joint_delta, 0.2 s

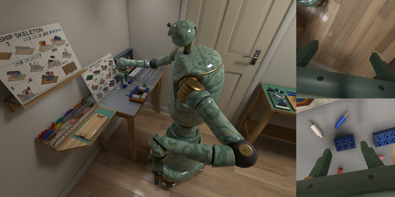R joints 57 37 -36 70 92 -122 -107, 574 -365 54, 0 0 -100, -30 -96 0, 62. L joints -62 54 56 135 101 -102 45, 216 470 83, 0 0 -100, 0 100 0, 110. Torso joints 279. Base. Camera 227 824 792, 8 -79 -61, -100 -10 0

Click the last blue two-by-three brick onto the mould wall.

R495492499488481519486500 B500500500
